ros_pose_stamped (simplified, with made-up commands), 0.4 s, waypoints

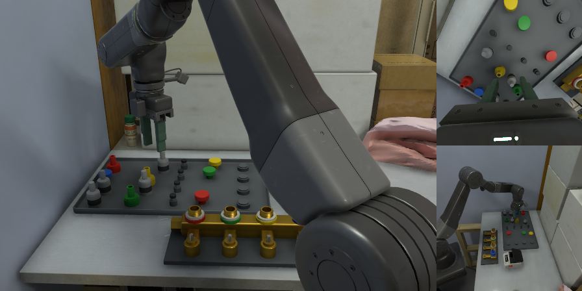R 674 115 872, -1 -1 -100, -92 -39 1, 47. Base. Camera -186 249 1228, 87 -30 -39, -33 -94 -1
pose: {position: {x: 0.6738, y: 0.1149, z: 0.8719}, orientation: {x: 0.833, y: -0.553, z: -0.002, w: 0.004}}
gripper: {position: 0.0466}
base: {forward: 0.0000, left: 0.0000, turn_left: 0.000}

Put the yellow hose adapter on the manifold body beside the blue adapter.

pose: {position: {x: 0.7006, y: 0.1358, z: 0.8342}, orientation: {x: 0.879, y: -0.476, z: 0.002, w: 0.002}}
base: {forward: -0.0012, left: -0.0004, turn_left: 0.000}
